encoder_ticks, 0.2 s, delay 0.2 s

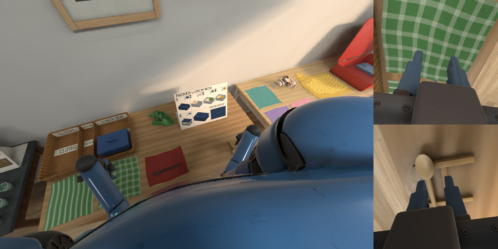R joints 54 -4 101 1 -97 -145, 275 -484 826, 1 1 -100, 100 1 1, 27. L joints 21 -7 117 0 -111 -110, 365 325 903, -1 1 -100, -100 -1 1, 39. Torso joints 750. Base. Camera 94 -24 1661, 49 -18 -85, -35 -94 0
2666,2003,3193,2054,948,399,27,2284,1974,3379,2043,789,794,39,750,0,0,2048

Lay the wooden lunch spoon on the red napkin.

2716,2035,3121,2050,991,349,28,2284,1974,3379,2043,789,794,39,750,0,0,2048
